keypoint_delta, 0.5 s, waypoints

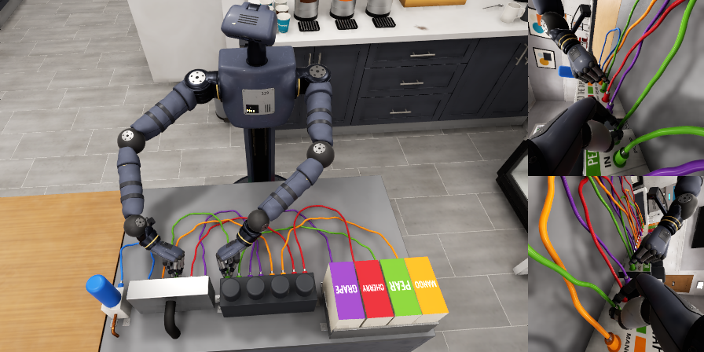R -326 1136 460, 4 79 -61, 100 0 6, 0, tips 14 41 124, 16 57 127, 7 45 62, -11 44 56, -22 42 51. L -141 1130 460, 0 79 -62, 100 4 6, 0, tips 16 -44 123, 16 -61 127, 7 -45 63, -10 -43 55, -22 -42 51. Base. Camera 2052, -1 79 62, 100 2 0

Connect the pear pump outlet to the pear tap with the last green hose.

R503499484500500500500500500t507540476i509455470m500500500r500500500l500500500 L500500499500499501500499501t506462476i511548471r500500500l501501501 B500500500
